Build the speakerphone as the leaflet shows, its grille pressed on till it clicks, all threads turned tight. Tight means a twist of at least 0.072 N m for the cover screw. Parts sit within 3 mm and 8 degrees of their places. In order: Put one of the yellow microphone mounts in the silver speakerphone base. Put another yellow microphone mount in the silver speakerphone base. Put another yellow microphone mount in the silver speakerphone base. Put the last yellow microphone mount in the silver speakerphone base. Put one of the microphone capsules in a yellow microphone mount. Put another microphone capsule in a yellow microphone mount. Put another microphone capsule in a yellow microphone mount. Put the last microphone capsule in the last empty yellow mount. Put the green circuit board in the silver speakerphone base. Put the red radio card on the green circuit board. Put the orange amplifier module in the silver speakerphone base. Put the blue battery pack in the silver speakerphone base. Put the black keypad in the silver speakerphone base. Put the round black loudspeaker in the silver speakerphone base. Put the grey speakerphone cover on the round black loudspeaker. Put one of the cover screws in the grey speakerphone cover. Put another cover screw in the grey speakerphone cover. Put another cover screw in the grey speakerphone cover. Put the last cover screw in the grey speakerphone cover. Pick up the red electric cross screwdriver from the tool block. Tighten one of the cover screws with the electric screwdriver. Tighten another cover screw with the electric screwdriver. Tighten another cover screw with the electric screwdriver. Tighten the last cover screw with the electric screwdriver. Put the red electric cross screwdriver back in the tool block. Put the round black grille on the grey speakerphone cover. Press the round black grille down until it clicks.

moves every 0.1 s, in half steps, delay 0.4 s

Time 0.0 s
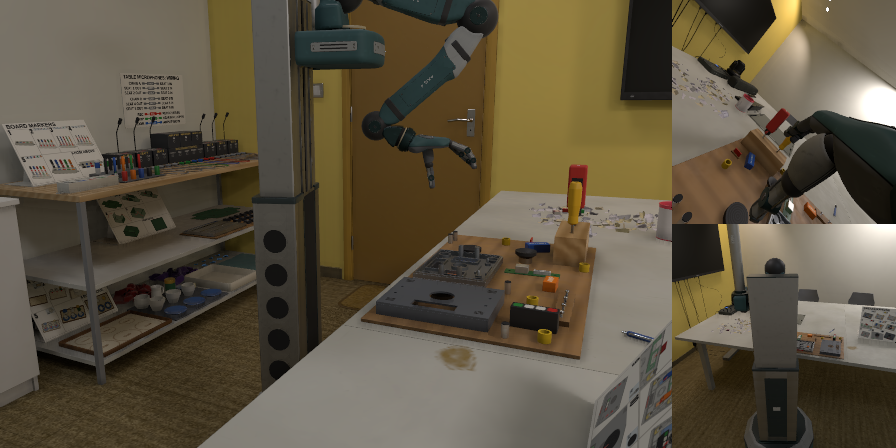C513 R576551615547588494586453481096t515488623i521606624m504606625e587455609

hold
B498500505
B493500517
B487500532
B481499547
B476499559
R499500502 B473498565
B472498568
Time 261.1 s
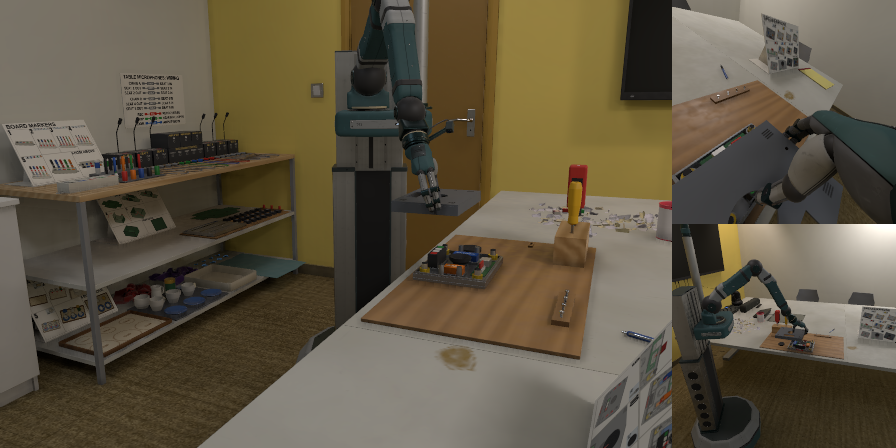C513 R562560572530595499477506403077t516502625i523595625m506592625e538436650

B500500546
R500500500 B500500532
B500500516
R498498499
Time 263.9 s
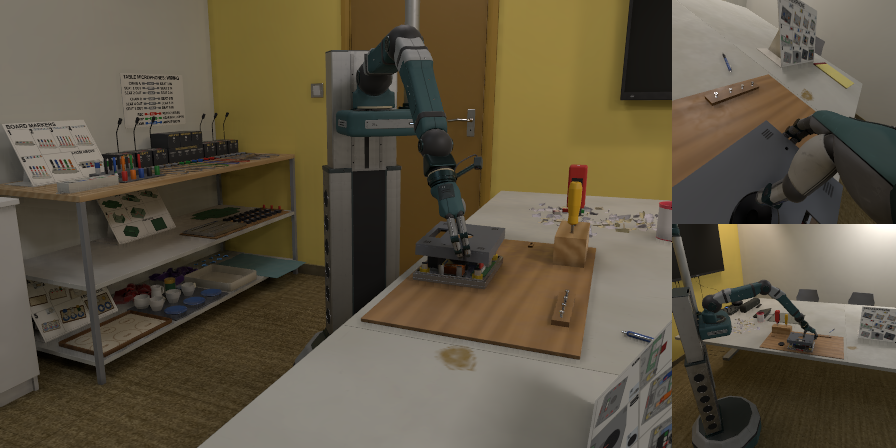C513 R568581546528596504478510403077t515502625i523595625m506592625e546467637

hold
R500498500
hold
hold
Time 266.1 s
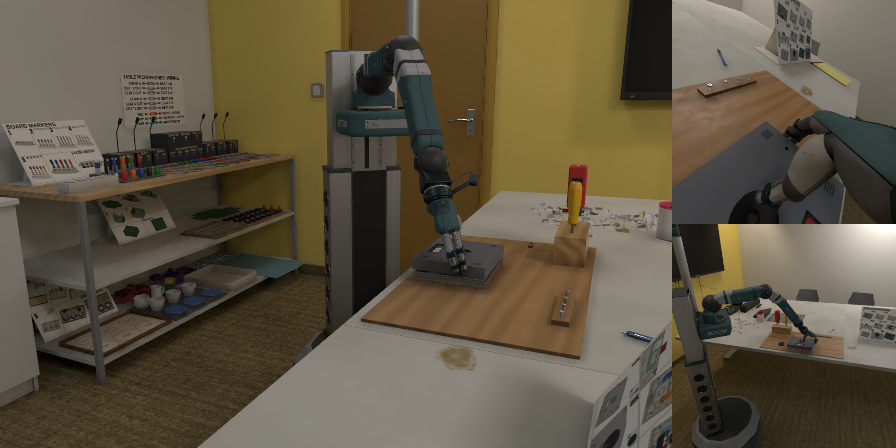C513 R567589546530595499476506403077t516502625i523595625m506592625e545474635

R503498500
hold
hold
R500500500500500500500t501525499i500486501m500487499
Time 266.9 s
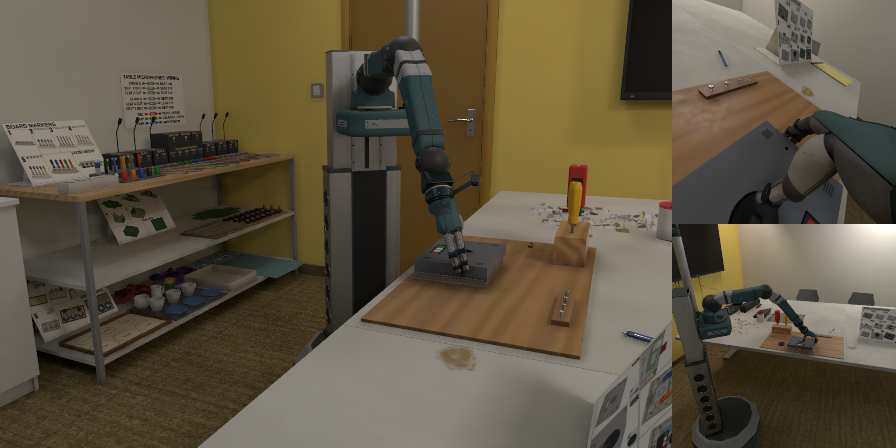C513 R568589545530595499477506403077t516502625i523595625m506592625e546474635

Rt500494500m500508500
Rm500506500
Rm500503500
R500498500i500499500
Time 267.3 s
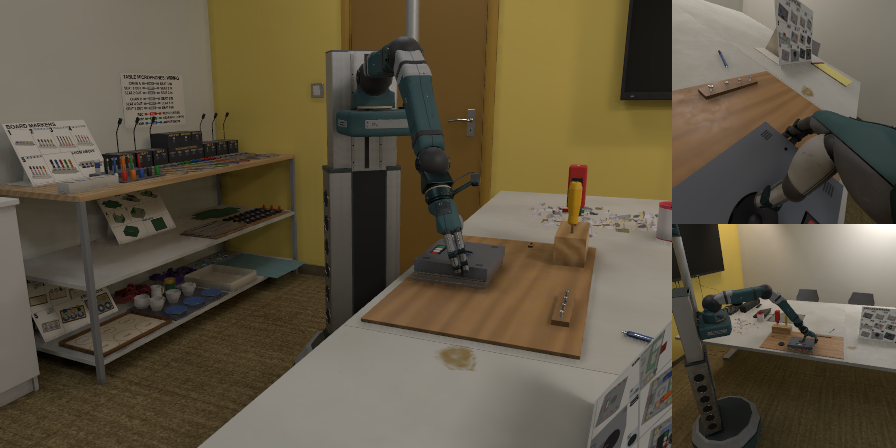C513 R568589545530595499477506403083t515498624i523598625m506594625e546475635

R500488500t500501500
R499478502
R499474502
R500478500
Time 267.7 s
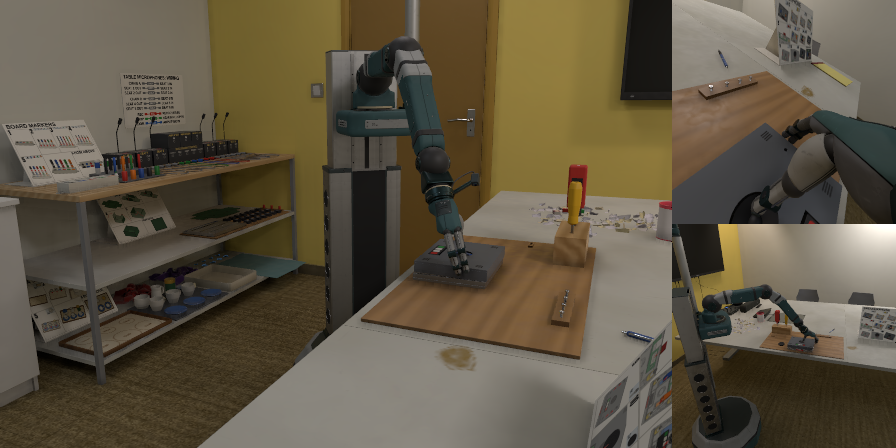C513 R568589545530595499477506403093t515493624i523601625m506601625e546474635

hold
R502498501
hold
hold
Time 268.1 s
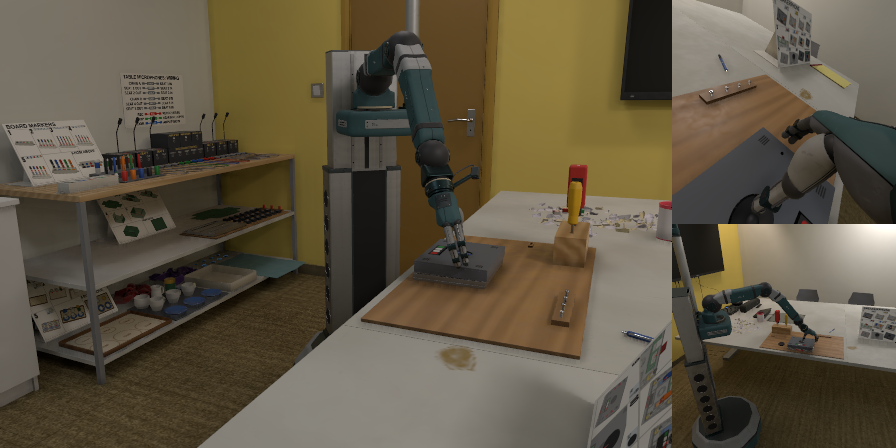C513 R568584545530595499476506403092t515494624i523600625m506601625e546471636

hold
hold
R498500499
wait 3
R496498505494500501500
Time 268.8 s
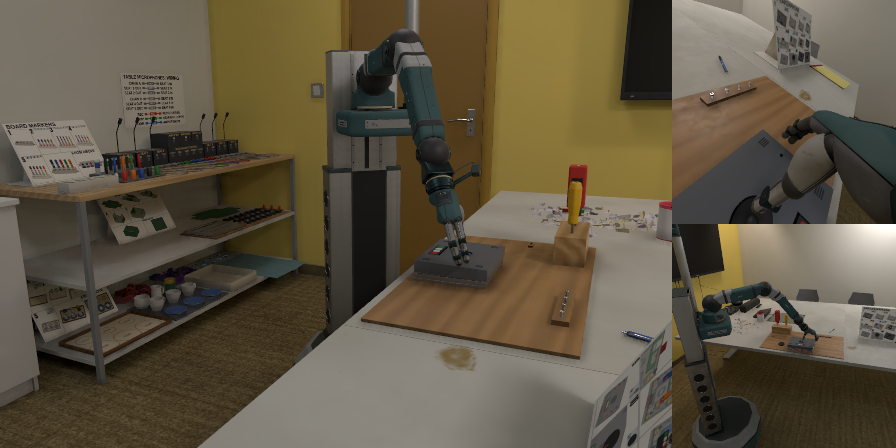C513 R568583545530595499477506403092t515494624i523600625m506601625e546470636

R493498509488500498500
R488496516480502497500
R485494522475502496500
R487500523475502496500
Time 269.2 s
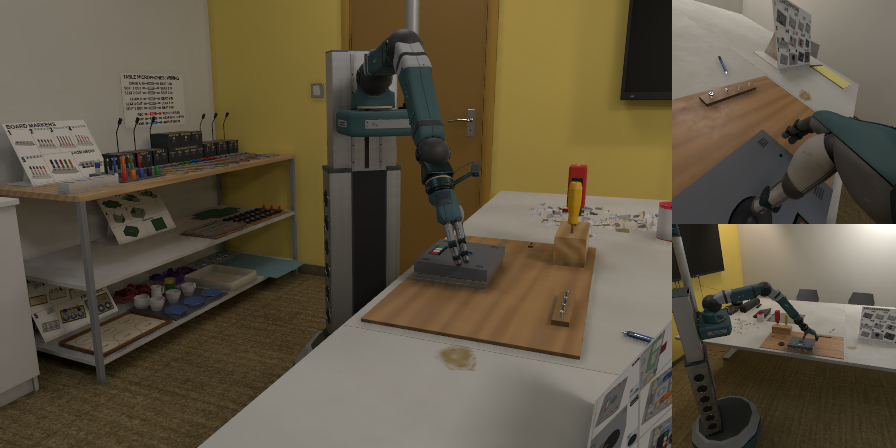C513 R568583545530595498477506403092t515494624i523600625m506601625e546470636

R488506518478502495500
R493516512486502499500
R496522505493500499500
R495516503
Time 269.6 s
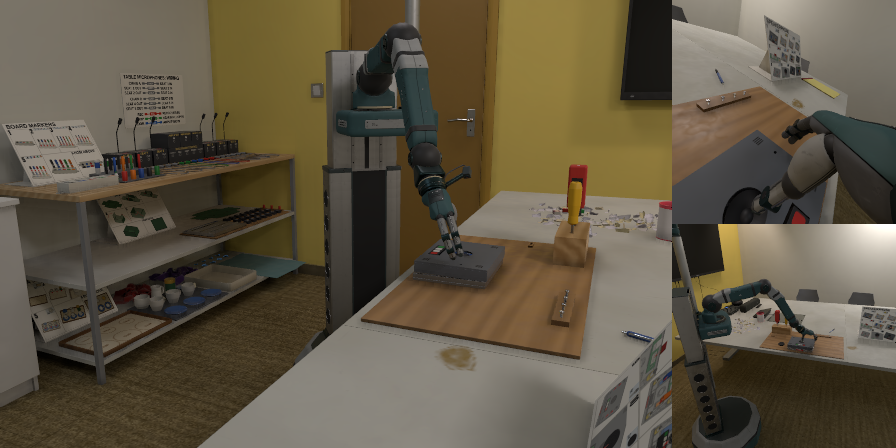C513 R565582548532593483476491403092t515494624i523600625m506601625e545466637

R492506504500502500500
R491500505
R491500505
Rt498499500
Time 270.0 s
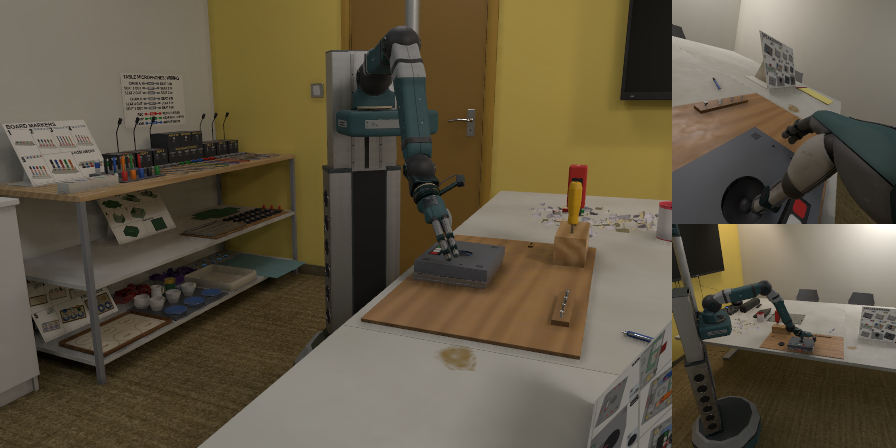C513 R564586550533591474475482405092t515494624i523600625m506601625e544468636

hold
R506498499
R511496496500498500500t495499499
R512488494
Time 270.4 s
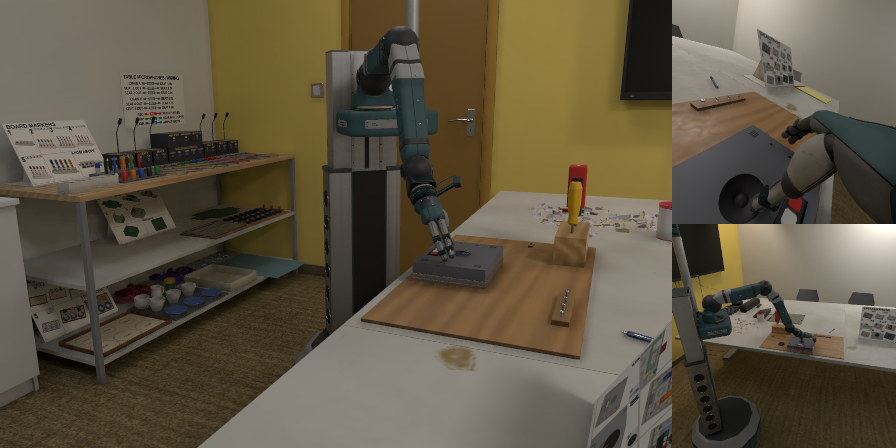C513 R562586551533591474474482405091t518494625i523600625m506601625e543468636

R510482497t499500500
R504482501t501500500
R500486500
hold
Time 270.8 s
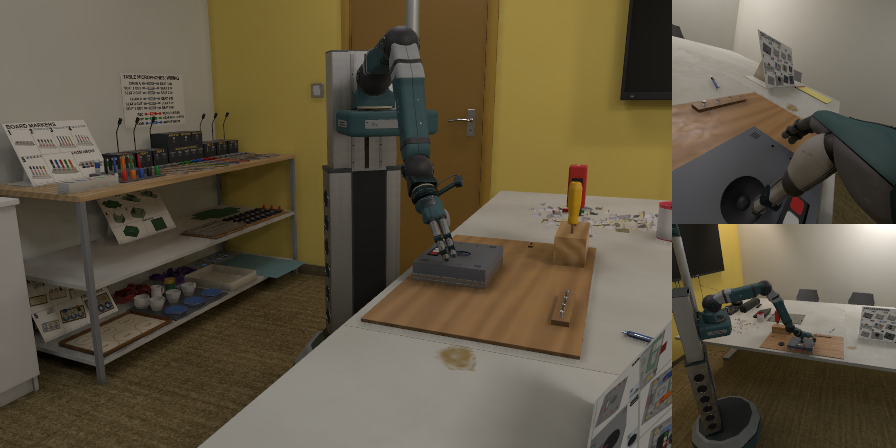C513 R563585551533591474474483405092t514493624i523600625m506601625e543468636

Rt501500500
hold
hold
R506490512500498500500
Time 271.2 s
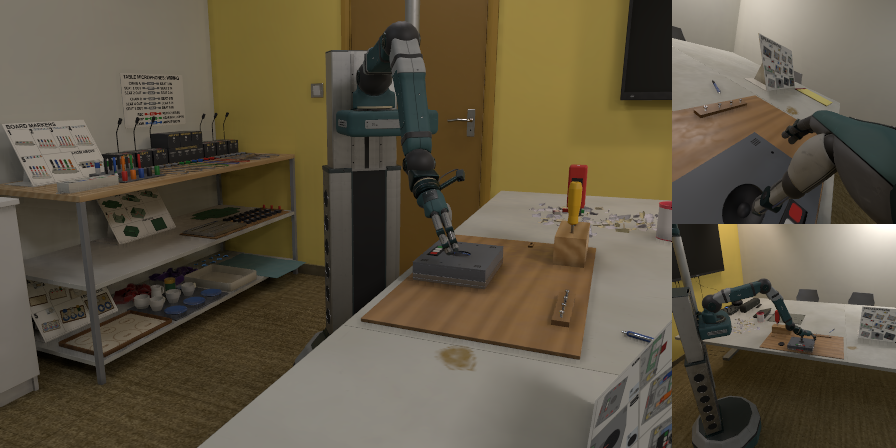C513 R564582550533591474475483405092t514494624i523600625m506601625e544465637

R513482526
R521482547500496500500
R531488568500492500500
R538494581500490500500
R543496588500490500500
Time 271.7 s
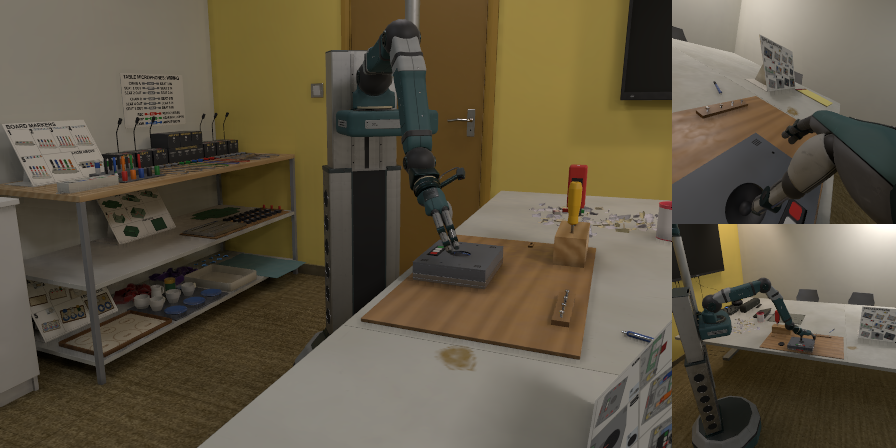C513 R565580552533591475475482405092t515493624i523600625m506601625e544464637

R545498592500488500500
R545500592502488501500
R546502590503488500500
R546502590501486498500
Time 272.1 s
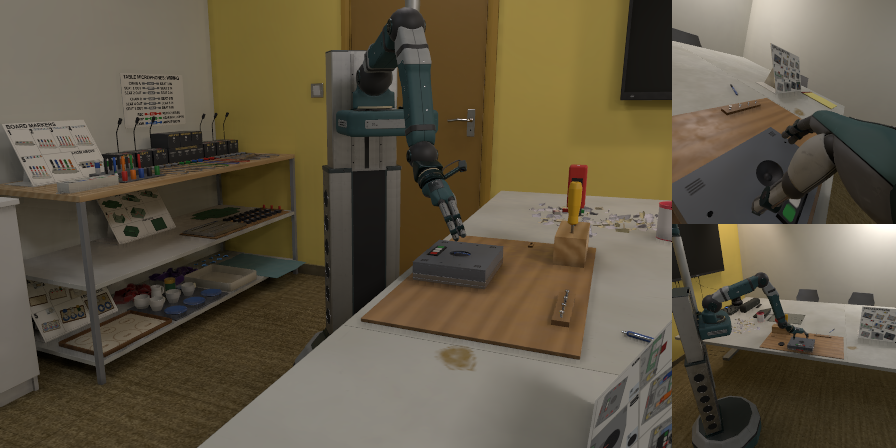C513 R571578568535591476481482404092t515493624i523600625m506601625e548456640

R545500592500484500500
R545500592500484500500
R545502592501484498500
R543502588501484498500
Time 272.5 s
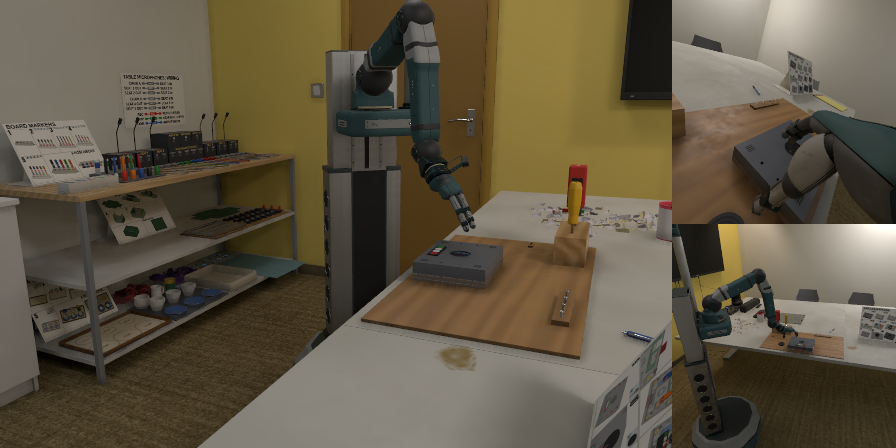C513 R580578588537591480490482402092t515493624i523600625m506601625e554451644

R540504578500484500500
R535506569500486500500
R529510556501488498500
R524512544501490498500
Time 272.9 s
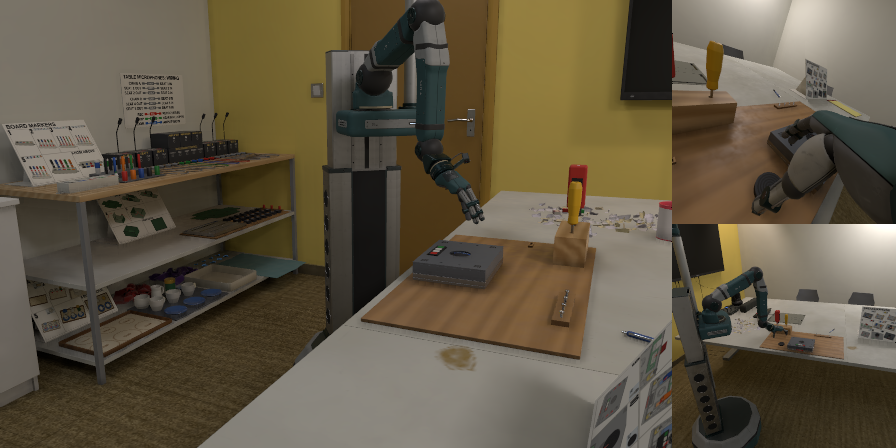C513 R589578608539591484502482402092t515493624i523600625m506601625e562449648

R516514531
R509512517502496501500
R505508507
R502504501500500500500
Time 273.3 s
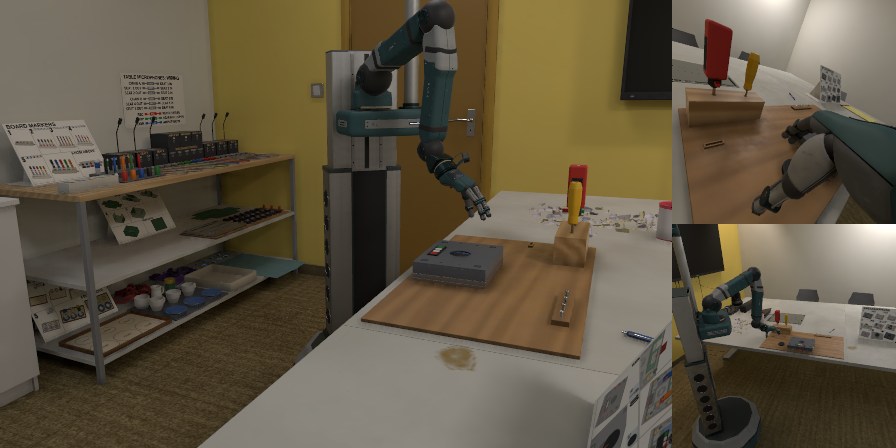C513 R596579622540591488511482402092t515493624i523600625m506601625e570450651

hold
hold
R500498500
hold
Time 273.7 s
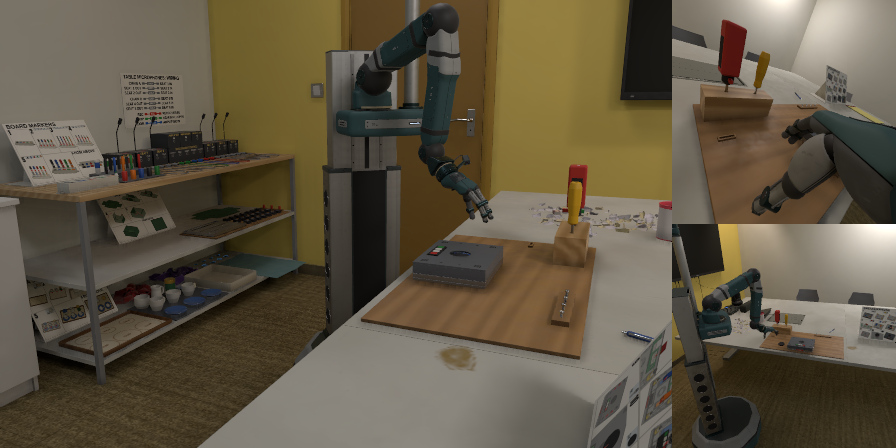C513 R598582625540591490514483403092t515493624i523600625m506601625e573452652

B500500498
B499500493
B498500485
B497500476
B497500467
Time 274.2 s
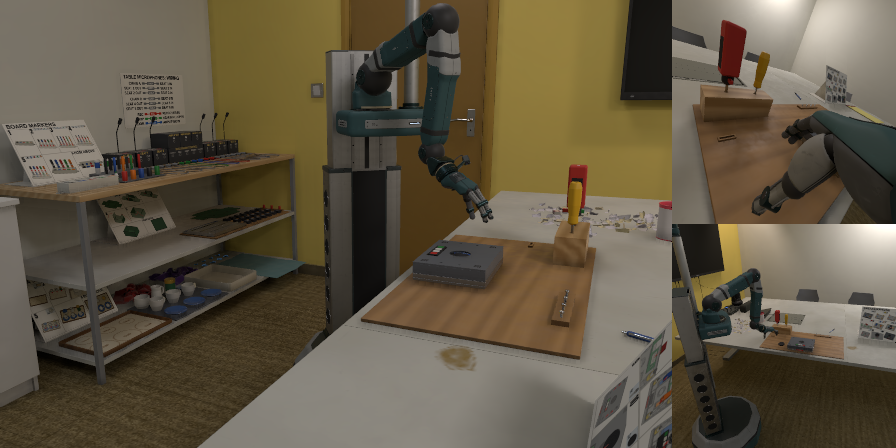C513 R598581625541591489514482403092t515493624i523600625m506601625e573452652

B496500460
R498500499 B495500453
B494500447
B493500441
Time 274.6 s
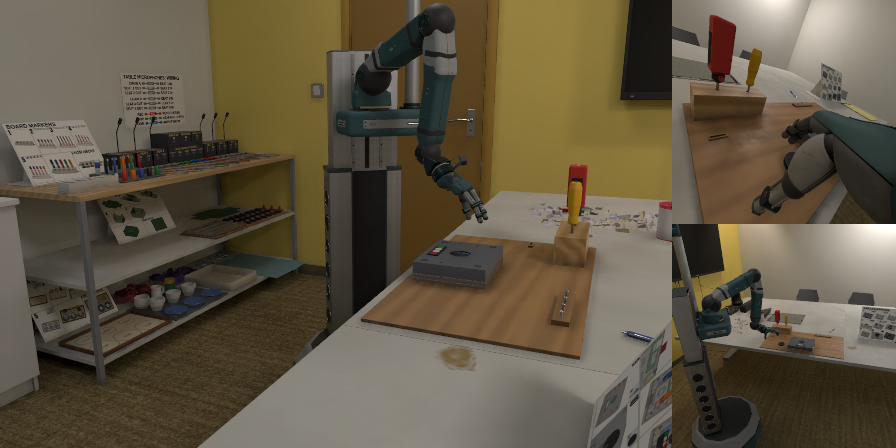C513 R593581623540591488510482402092t515493624i523600625m506601625e569452651

B492500435
B492500430
B492501426
R497500500 B492501423
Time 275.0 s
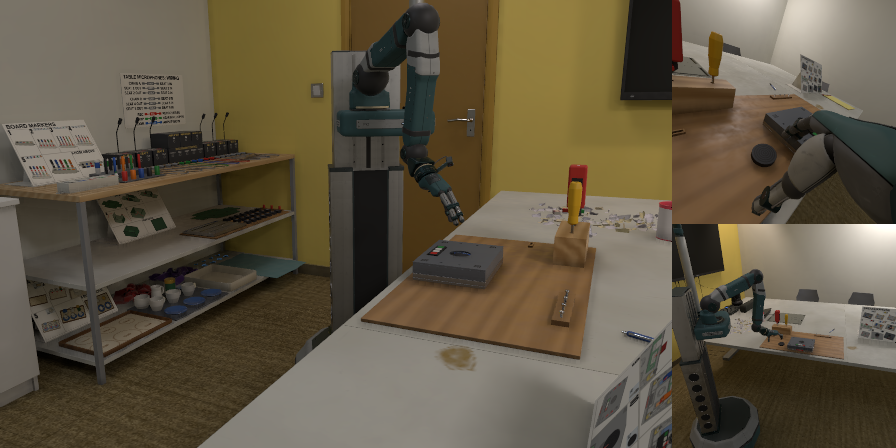C513 R576581617538591482496482402092t515493624i523600625m506601625e557452648

B491501421
B491501420
B491501419
B491501418
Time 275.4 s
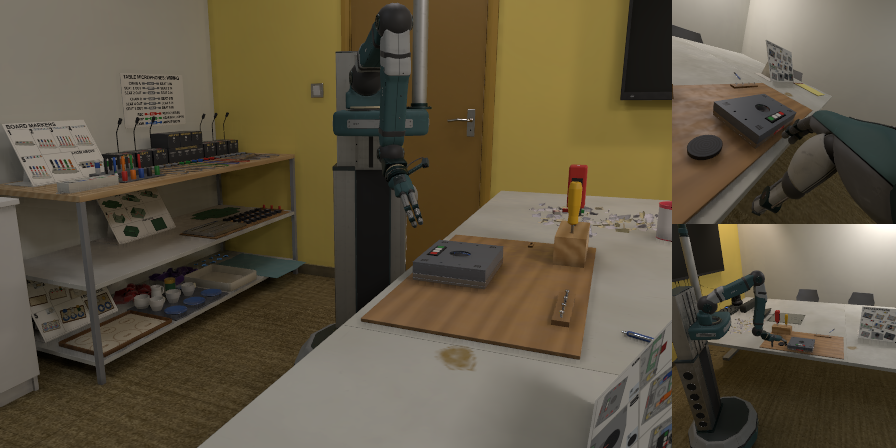C513 R550581613533591475475482405092t515493624i523600625m506601625e538452647

B491501419
R500500500 B491501422
B491501424
B492501427
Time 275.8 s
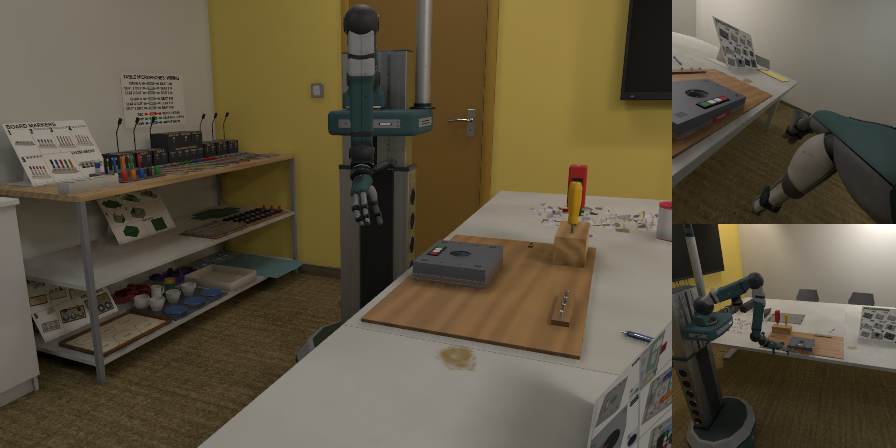C513 R519581615526591467453482414092t515493624i523600625m506601625e516452652

B492501432
B493500437
B494500442
R500500500 B494500447
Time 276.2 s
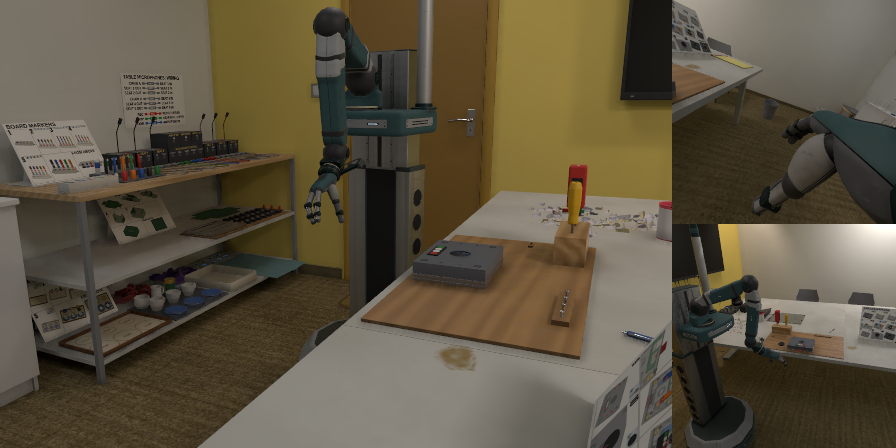C513 R491582625517591462433482428092t515493624i523600625m506601625e496452661

B495500454
B496500462
R500500500 B496500469
B497500477
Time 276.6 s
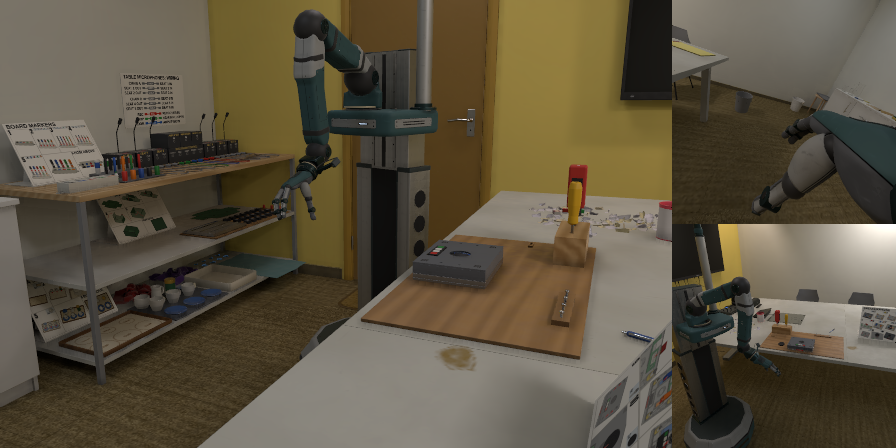C513 R470581638509591459420482442092t515493624i523600625m506601625e482452672

B499500485
R501500498 B500500493
B503500501
B508500510
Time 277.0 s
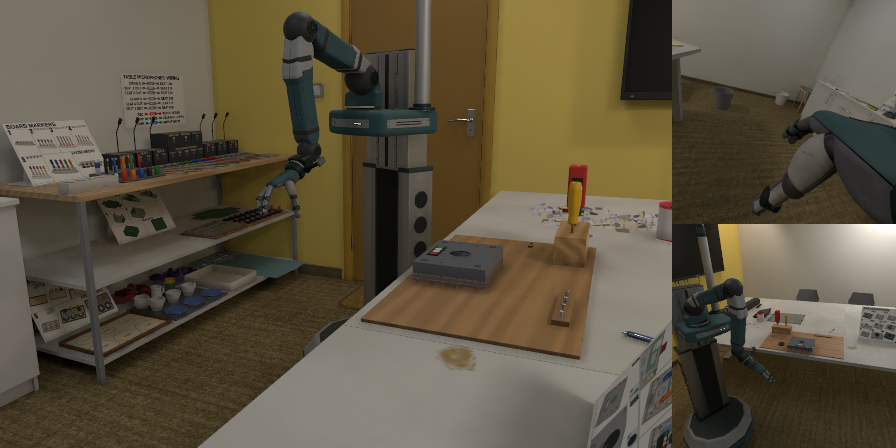C513 R458582648504591458414482453092t515493624i523600625m506601625e475452680

B516500518
B524501525
B531501532
R501500498 B537501537
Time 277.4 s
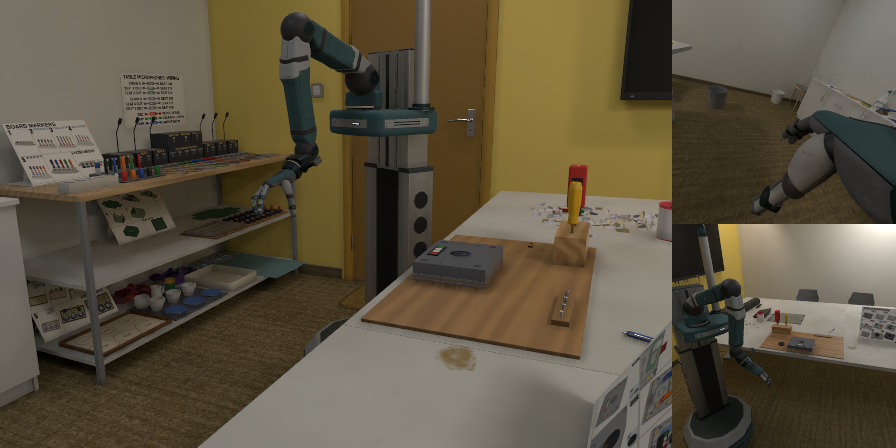C513 R456581649503591458413482455092t515493624i523600625m506601625e473452682

R501500498 B543502543
R500502497500500500500 B549502551
B554503555
R500500500 B559503560
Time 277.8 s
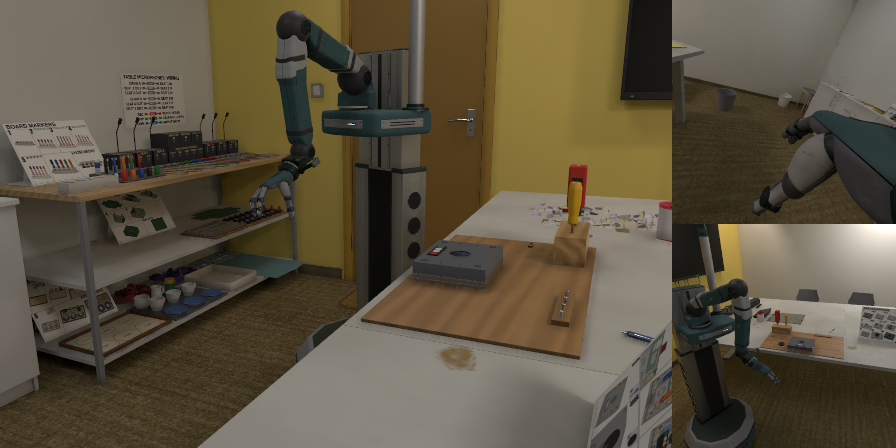C513 R455582638506591459416482448092t515493624i523600625m506601625e470452672

B562504563
B565504567
R501500498 B568504568
B570505570
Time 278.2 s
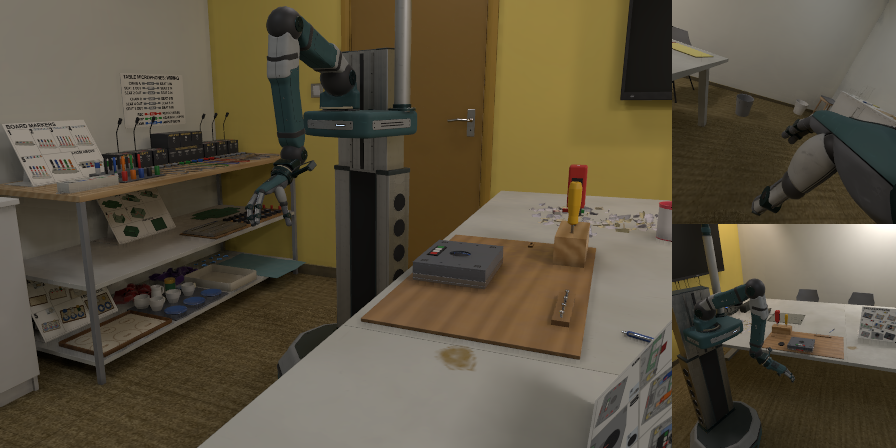C513 R456582615513591460425482436092t515493624i523600625m506601625e466452650

B571505573
B570505571
B569505570
B568505569
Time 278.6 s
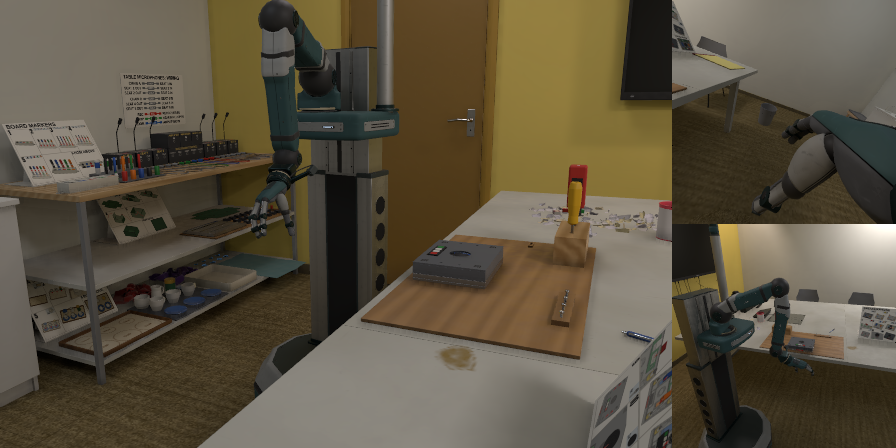C513 R463581584521591463440482422092t515493624i523600625m506601625e465452620

B566505566
B563504563
B559504558
B555503555
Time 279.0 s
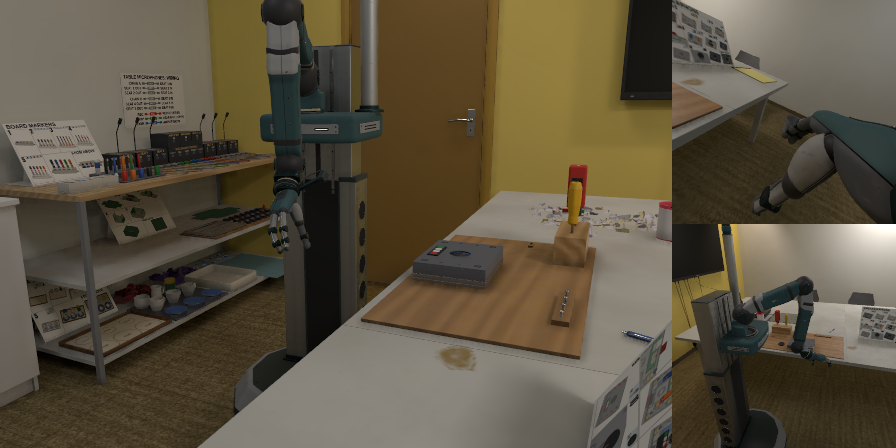C513 R478582552529591469459482411092t515493624i523600625m506601625e472452588

B550503550
B544503545
B538502538
B531502530
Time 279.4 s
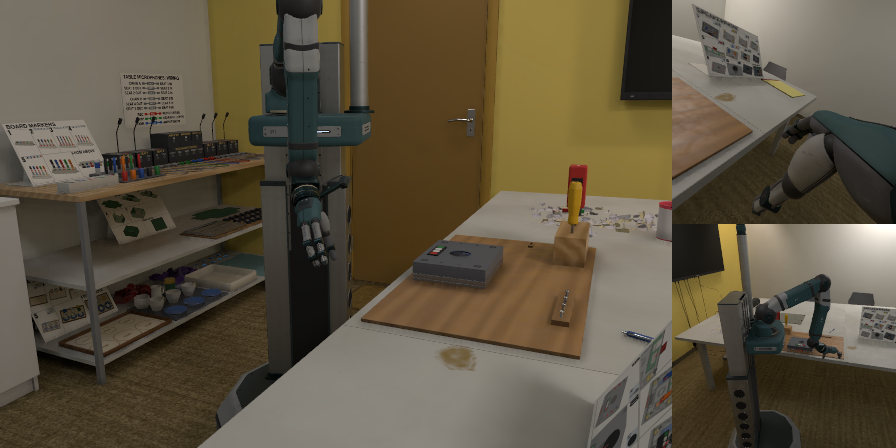C513 R496582527534591475477483404092t515493624i523600625m506601625e483452561

B524501523
R499498502 B517501515
R497498500 B510501509
hold
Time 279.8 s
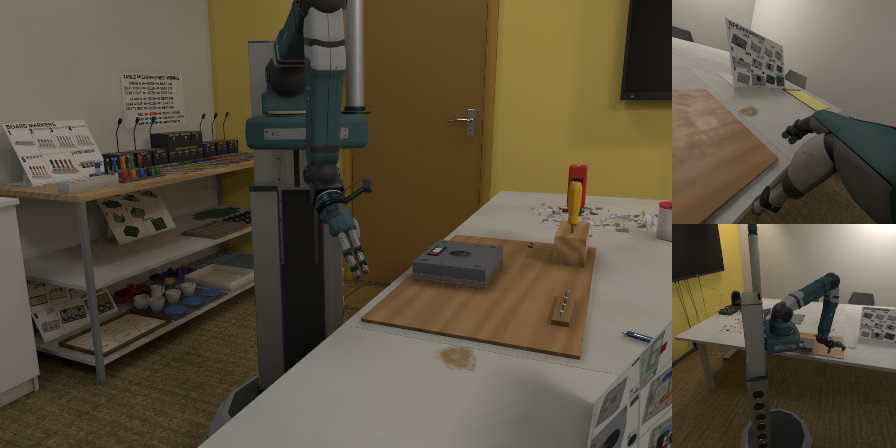C513 R513582512537591481491483402092t515493624i523600625m506601625e495452544

R499500502
hold
hold
hold
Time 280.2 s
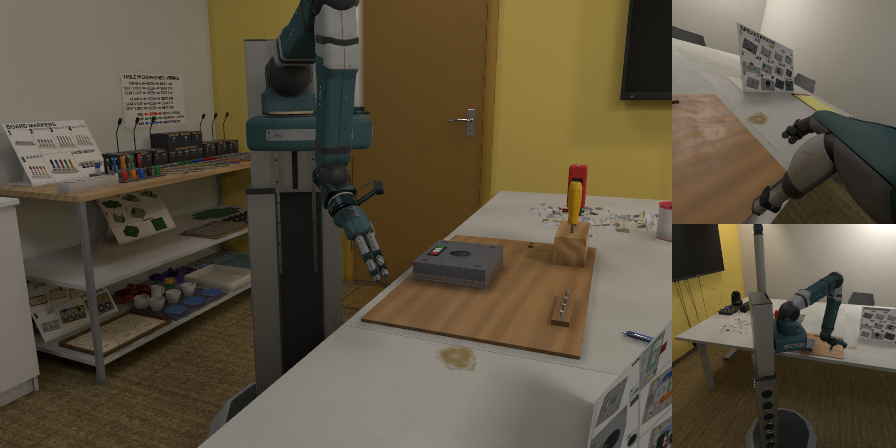C513 R519582506538591483497482402092t515493624i523600625m506601625e499452537

hold
hold
hold
B500500500
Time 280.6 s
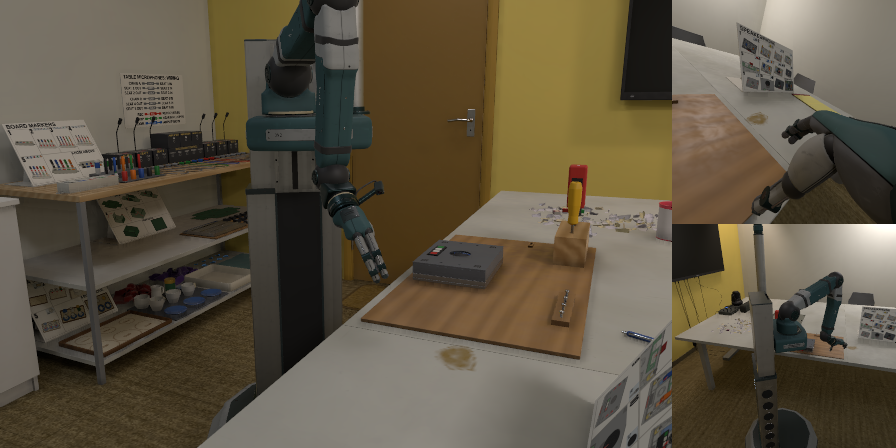C513 R519582506538591482496482402092t515493624i523600625m506601625e499452537

Ri500501500m500497500
Rt500498500i497502500m499481496
Rt500496499i494504499m498455481
Rt500495499i493504499m500449458
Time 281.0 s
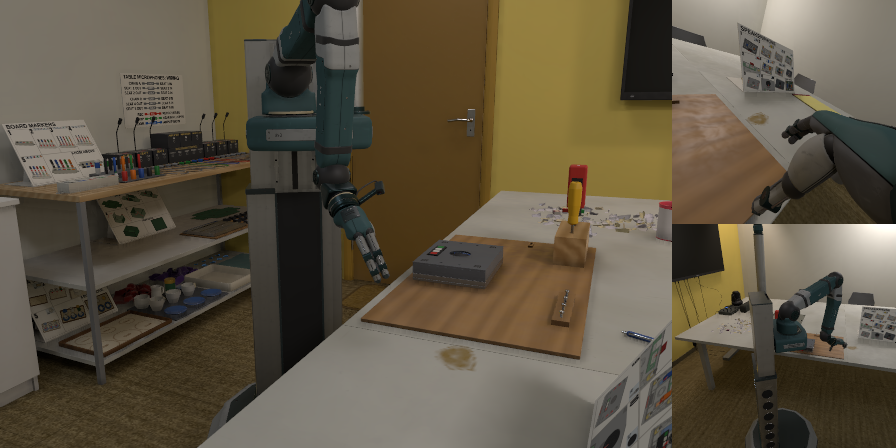C513 R519582507538591482497482402092t515493624i523600625m506601625e500452537

Ri495503499m501465455
hold
hold
Rm500499496
Rt500504501i499498501
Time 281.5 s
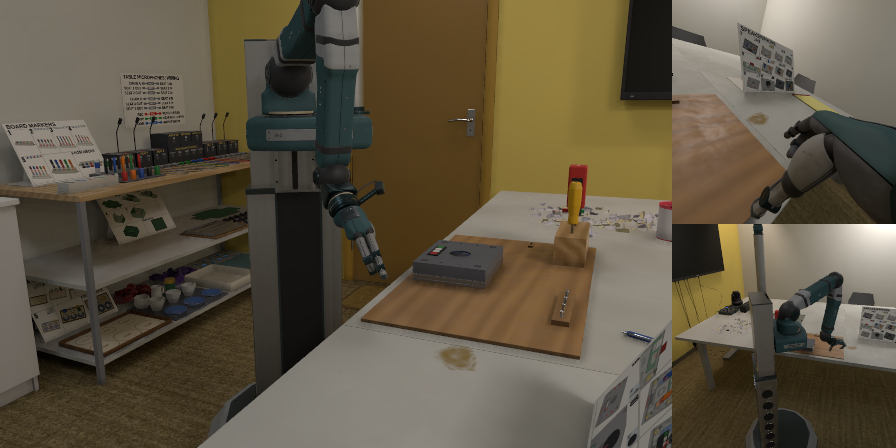C513 R519582507538591482497482402075t515490624i518604624m504557606e500452537

R508500499502498501500t500515501i499489502m500500499
R520502498500494503500t500515500i499489501
R536502493501488506500t500512497i500486497
R553502488503482510500t500509492i500489492
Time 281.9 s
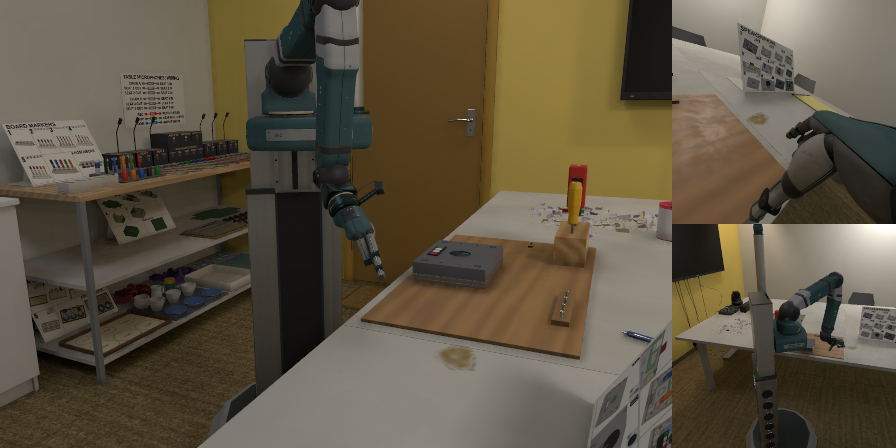C513 R519582507538591482497482402072t515488623i516606624m506544575e500452537

R567504487503478512500t501512484i501486483
R580504487503476512500t501510486i501489486
R586504484503474512500t501511490i502490491
R589504484503474512500t501511496i502490497
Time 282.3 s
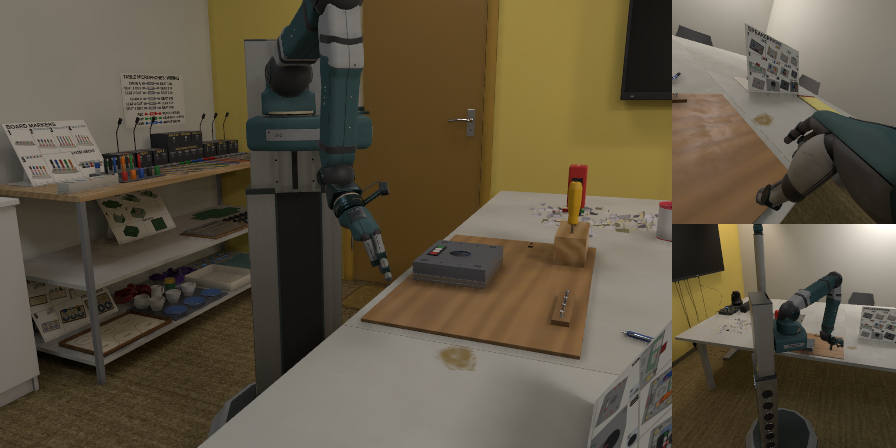C513 R524582506537592485502483402049t515504623i515592625m506544574e502452538

R588504486503476512500t501511498i501489499
R588504486502476514500t501510499i500495500
R588504486502476514500i500495500
R590506487500476513500i500496500
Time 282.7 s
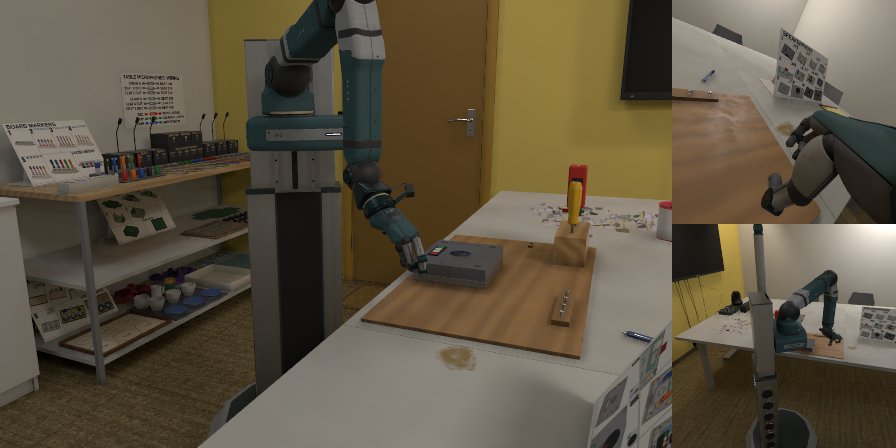C513 R540583503530595493521486403028t516517608i516576609m506544574e510451543

R590506487500476513500t499495500i500498499
R588504486500478513500t500499498i501493497m500500498
R588504486501478511500t500501500i500499500m501500500
R587506487501478511500t501505498i501495498m500500499
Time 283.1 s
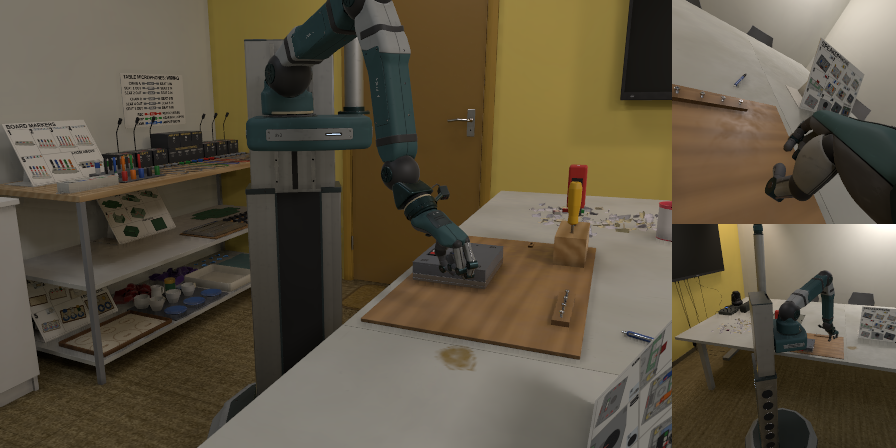C513 R559585499520598499540491409011t517529606i517567608m506544574e517453547

R584506487501480511500t500500501i500502501m500500501
R581506488500480510500t500502500i500498500
R571508488498482509500t500500501i499502501
R560510492499486507500
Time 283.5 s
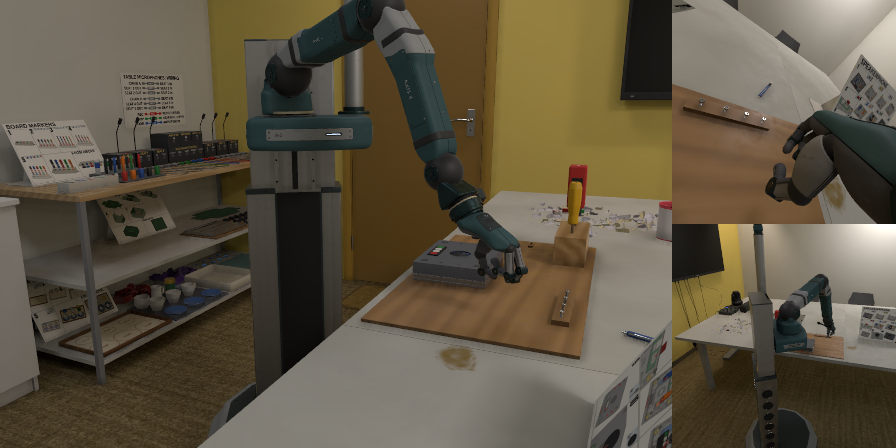C513 R578586496510600503557497418009t517529605i518561606m506543573e524459549

R548510494501490506500i500502501
R537512496499492504500
R524512496499494502500
R511514499
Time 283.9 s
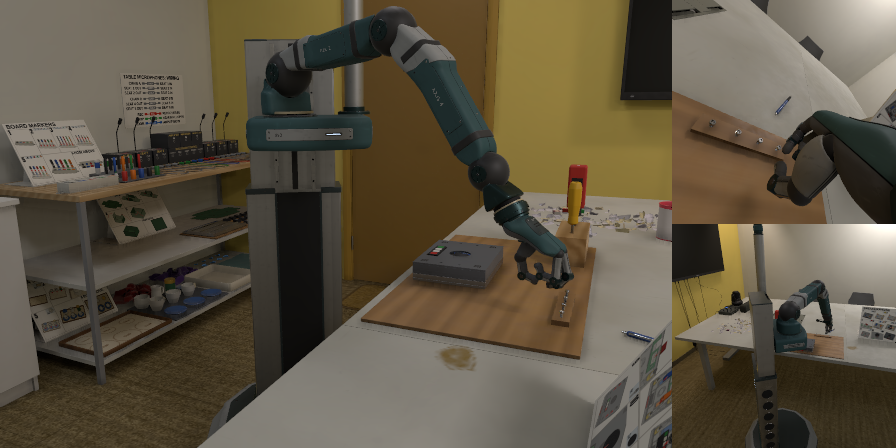C513 R595588493500600504568503427006t518531606i518561607m506543574e531469551

R503510500
hold
R500500500500500500500
hold
